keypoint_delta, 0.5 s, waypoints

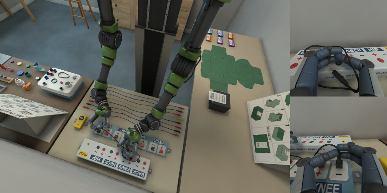R -229 750 226, -20 7 -98, -98 -4 20, 0, tips 0 -9 126, 12 4 129, -12 10 130. L -64 740 90, -36 11 -93, -92 9 37, 0, tips 0 -1 126, 12 0 130, -12 -2 130. Base. Camera 810, 5 85 52, 100 -6 0

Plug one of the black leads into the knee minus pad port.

R501513505500502499500502499t500517487i500485490m500484489 L499500500501501499501501499t500494496i500506496m500507495 B500500500
